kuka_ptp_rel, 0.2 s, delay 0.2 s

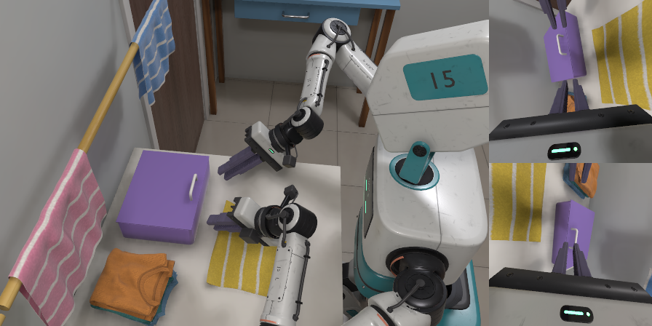R joints 118 39 -104 131 58 -71 6, 498 -75 153, 75 19 -64, 65 2 76, 14. L joints 78 43 -63 136 49 -88 -12, 484 85 152, 74 -28 -62, -64 -1 -77, 14. Torso joints 207. Base. Camera 291 681 1054, 14 -66 -74, -98 -20 0

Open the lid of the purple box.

R: PTP_REL {A1 -0.46, A2 -1.62, A3 -0.78, A4 -1.48, A5 -1.87, A6 -0.27, A7 -0.92}
R: GRIP(20.6)
L: PTP_REL {A1 -1.62, A2 -0.28, A3 -2.13, A4 2.33, A5 -7.60, A6 0.03, A7 2.46}
L: GRIP(0.0)
